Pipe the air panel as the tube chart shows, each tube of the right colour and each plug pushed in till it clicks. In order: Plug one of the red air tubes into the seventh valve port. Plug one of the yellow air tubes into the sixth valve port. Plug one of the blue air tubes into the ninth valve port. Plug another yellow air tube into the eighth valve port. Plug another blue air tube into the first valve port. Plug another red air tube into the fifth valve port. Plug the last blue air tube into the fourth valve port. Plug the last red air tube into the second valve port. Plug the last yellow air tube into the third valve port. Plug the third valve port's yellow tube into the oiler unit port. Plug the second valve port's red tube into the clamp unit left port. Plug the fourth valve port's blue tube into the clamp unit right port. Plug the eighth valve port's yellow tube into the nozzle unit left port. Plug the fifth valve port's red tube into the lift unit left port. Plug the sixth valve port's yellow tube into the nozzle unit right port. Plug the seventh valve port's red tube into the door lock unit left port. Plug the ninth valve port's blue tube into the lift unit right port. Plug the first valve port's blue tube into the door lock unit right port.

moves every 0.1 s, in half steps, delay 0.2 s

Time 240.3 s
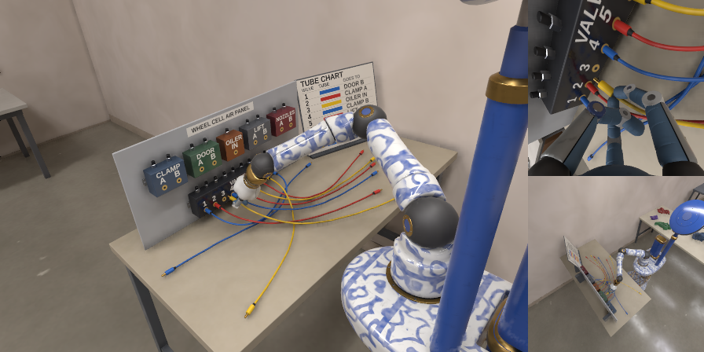C531 R464686516457579544555562444015t500528602i509500644m491500644e568608488

R479530513489512491500
R473530518489510491500
R477518517494506494500
R489508511498504498500
hold
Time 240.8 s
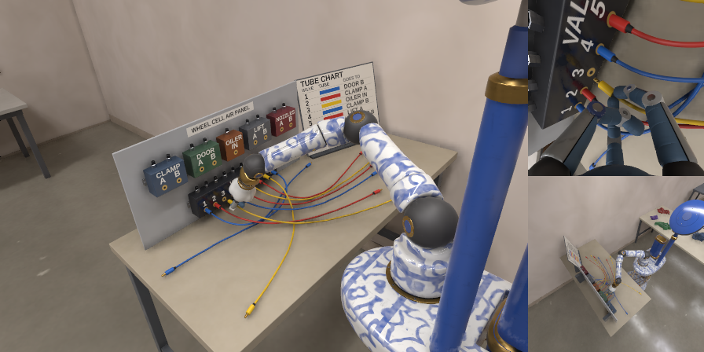C531 R460692519464584542555555437015t500528603i509500644m491500644e559613487

hold
hold
hold
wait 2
R500498502
R498496504
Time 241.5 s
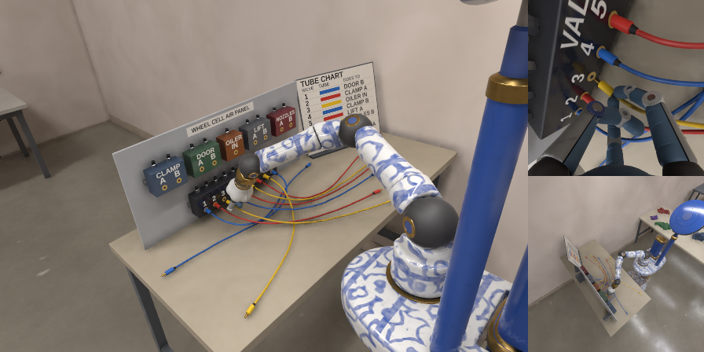C531 R459692520465584542554555436015t500528602i509499644m491500644e558613487

R494496506
R492500506
R492500508
R494498508
R491496511
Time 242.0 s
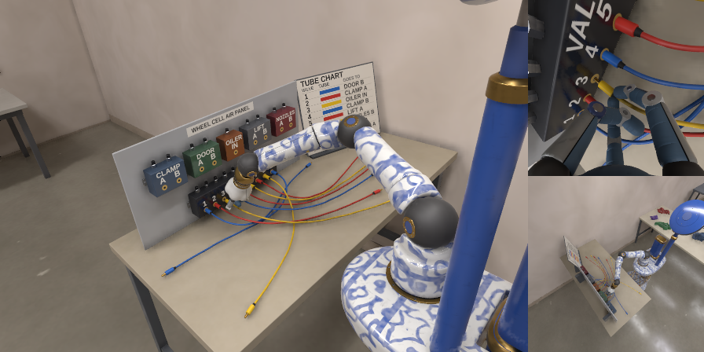C531 R458692521465584542554554436015t500528602i509500644m491501644e557614487

R485494515
R481494519
R481494521
R479496523
R479498521
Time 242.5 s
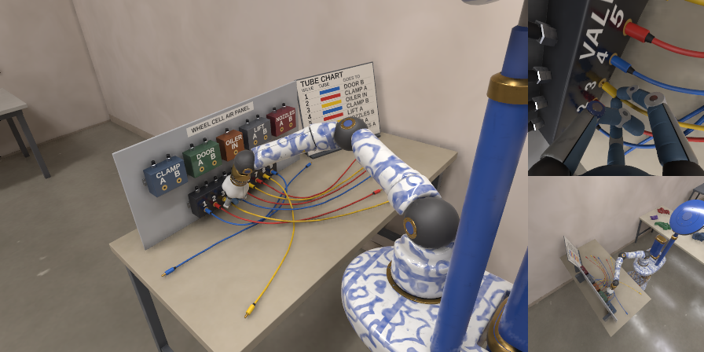C531 R455691524466584542554554436017t500528602i509506645m492507645e555615486

R485500517502500502500
R489502513t500500498
R498504504
R506506496
R511508489i484491491
